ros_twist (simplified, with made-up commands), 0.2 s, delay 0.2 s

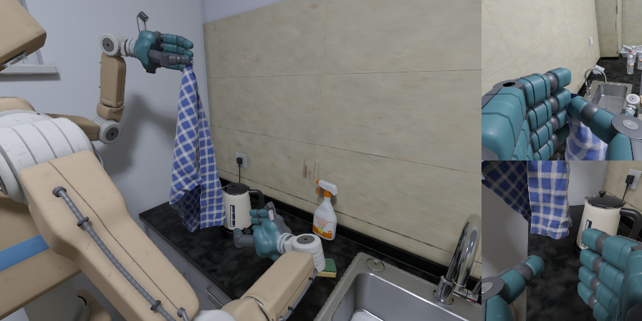R 494 -274 1024, 33 90 -29, 94 -35 0, 50, tips 0 -39 180, 43 37 183, 14 37 183, -14 37 183, -43 37 183. L 538 -3 1581, 43 -88 -20, -89 -38 -25, 0, tips 0 23 176, 43 2 181, 14 2 181, -14 2 181, -43 2 181. Camera -59 -652 1515, 76 55 -34, 58 -81 -3

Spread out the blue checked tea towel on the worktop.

right_twist: {linear: {x: -0.058, y: 0.024, z: -0.005}, angular: {x: 0.16, y: -0.17, z: -0.62}}
right_gripper: {position: 0.050}
right_thumb: {thumb_x: 0.000, thumb_y: 0.000, thumb_z: 0.000}
right_index: {index_x: 0.000, index_y: 0.000, index_z: 0.000}
right_middle: {middle_x: 0.000, middle_y: 0.000, middle_z: 0.000}
right_ring: {ring_x: 0.000, ring_y: 0.000, ring_z: 0.000}
right_little: {little_x: 0.000, little_y: 0.000, little_z: 0.000}
left_twist: {linear: {x: 0.002, y: -0.076, z: 0.017}, angular: {x: -0.05, y: -0.02, z: 0.27}}
left_gripper: {position: 0.000}
left_thumb: {thumb_x: 0.000, thumb_y: 0.000, thumb_z: 0.000}
left_index: {index_x: 0.000, index_y: 0.000, index_z: 0.000}
left_middle: {middle_x: 0.000, middle_y: 0.000, middle_z: 0.000}
left_ring: {ring_x: 0.000, ring_y: 0.000, ring_z: 0.000}
left_little: {little_x: 0.000, little_y: 0.000, little_z: 0.000}
